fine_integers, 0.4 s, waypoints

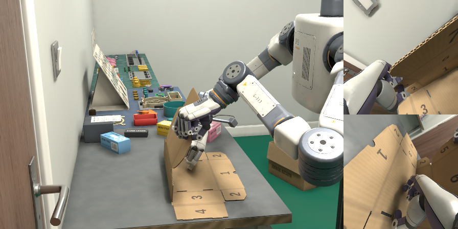R 474 -41 1, 37 -6 -93, 18 98 1, 31, tips 15 15 107, 16 79 108, 6 43 74, -10 40 66, -21 39 60. L 502 163 161, 17 0 -99, -99 2 -17, 0, tips 18 -40 106, 19 -55 106, 6 -45 62, -10 -42 56, -22 -42 50. Base. Camera 644 1303 582, -8 -95 -28, -100 9 -2
47408,-4076,147,2479,27440,-347,3109,1469,1523,10735,1573,7916,10802,584,4349,7428,-983,4024,6649,-2083,3897,5964,50211,16254,16109,-21113,21541,-1823,0,1789,-3973,10631,1921,-5476,10632,646,-4520,6213,-989,-4241,5551,-2189,-4198,5038,0,0,0

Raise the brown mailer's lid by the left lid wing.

47421,-4252,-965,2459,27505,-467,3129,1660,1497,10946,1579,7819,10904,582,4356,7431,-1013,4030,6688,-2052,3898,5967,55473,16139,16753,-21826,22200,-479,0,1995,-5818,9283,2213,-4008,9638,647,-4492,6143,-1002,-4267,5545,-2101,-4117,5114,-1,-4,0
